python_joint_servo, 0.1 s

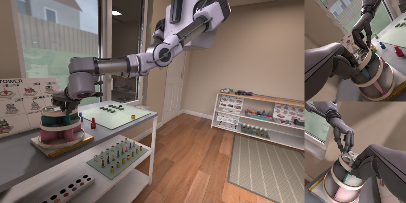R joints 26 -6 67 47 -54 -50, 629 -58 169, 18 42 -89, 73 55 40, 0, tips 15 41 124, 21 54 126, 5 54 125, -12 43 56, -28 40 50. L joints 45 -4 36 58 -62 -87, 657 51 170, 19 -35 -92, -34 85 -40, 0, tips 15 -42 123, 21 -53 125, 5 -53 125, -12 -43 56, -28 -40 51. Torso joints 667. Base. Camera 613 735 390, -47 -85 -24, -88 46 8
right.servo_j([0.446, -0.109, 1.163, 0.815, -0.938, -0.877])
right.gripper.move(0.000)
right.move_thumb(0.015, 0.041, 0.124)
right.move_index(0.021, 0.054, 0.126)
right.move_middle(0.005, 0.054, 0.125)
right.move_ring(-0.012, 0.043, 0.056)
right.move_little(-0.028, 0.040, 0.050)
left.servo_j([0.785, -0.065, 0.636, 1.016, -1.084, -1.511])
left.gripper.move(0.000)
left.move_thumb(0.015, -0.042, 0.123)
left.move_index(0.021, -0.053, 0.125)
left.move_middle(0.005, -0.053, 0.125)
left.move_ring(-0.012, -0.043, 0.056)
left.move_little(-0.028, -0.040, 0.051)
torso.move(0.667)
base.move(0.000, 0.000, 0.000)

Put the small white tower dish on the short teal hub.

right.servo_j([0.449, -0.108, 1.152, 0.823, -0.934, -0.884])
right.move_thumb(0.018, 0.061, 0.116)
right.move_index(0.020, 0.038, 0.119)
right.move_middle(0.005, 0.047, 0.122)
left.servo_j([0.797, -0.062, 0.608, 1.026, -1.076, -1.527])
left.move_thumb(0.019, -0.067, 0.111)
left.move_index(0.020, -0.037, 0.117)
left.move_middle(0.005, -0.038, 0.116)
left.move_little(-0.027, -0.040, 0.051)
